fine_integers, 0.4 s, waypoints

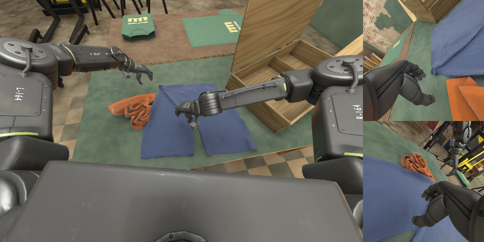R 401 13 101, 0 0 -100, 55 83 0, 50, tips 13 10 104, 18 72 105, 3 72 105, -10 74 102, -23 75 92. L 635 248 92, 0 0 -100, -63 78 0, 48, tips 13 -9 105, 18 -69 105, 3 -70 105, -11 -71 102, -23 -72 92. Base. Head 4 62. Camera 119 5 605, 46 3 -89, 7 -100 0
40061,1318,10105,9104,30063,-64,4976,1270,968,10412,1778,7179,10502,344,7230,10511,-1041,7399,10242,-2299,7485,9176,63532,24757,9159,10519,-29584,-56,4758,1271,-926,10472,1759,-6929,10509,347,-6960,10494,-1072,-7088,10188,-2258,-7174,9190,0,0,0,692,10834

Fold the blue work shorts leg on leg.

29805,13940,8236,5546,30956,39,5437,1267,560,10390,1775,7323,10470,342,7256,10508,-1045,7378,10242,-2293,7470,9208,64612,20550,8502,8998,-30057,-46,4761,1284,-891,10473,1755,-6949,10509,345,-6924,10493,-1076,-7069,10187,-2270,-7175,9189,4,-25,-1,680,10828
